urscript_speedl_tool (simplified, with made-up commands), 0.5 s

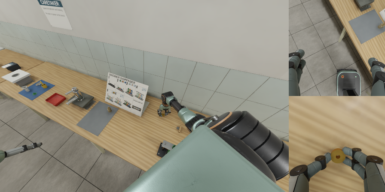R 170 811 527, 1 100 0, -100 1 -2, 20, tips 0 -19 145, 12 19 146, -12 19 146. L -504 470 111, -20 91 37, 82 -5 56, 126, tips 0 75 145, 12 -74 147, -12 -74 147. Base. Head -35 47. Camera 1677, 0 73 68, 100 0 0

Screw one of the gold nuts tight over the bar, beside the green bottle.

right: speedl(in_tool([0.168, 0.010, -0.120, -0.01, 0.00, -1.86]), a=5)
right: rq_move(245)
right: set_thumb([0.000, 0.011, -0.006])
right: set_index([0.000, -0.008, -0.004])
right: set_middle([0.000, -0.008, -0.004])
left: speedl(in_tool([0.000, 0.000, 0.000, 0.00, 0.00, 0.00]), a=5)
left: rq_move(0)
left: set_thumb([0.000, 0.000, 0.000])
left: set_index([0.000, 0.000, 0.000])
left: set_middle([0.000, 0.000, 0.000])
set_base([0.000, 0.000, 0.000])
set_head([0.00, 0.00])
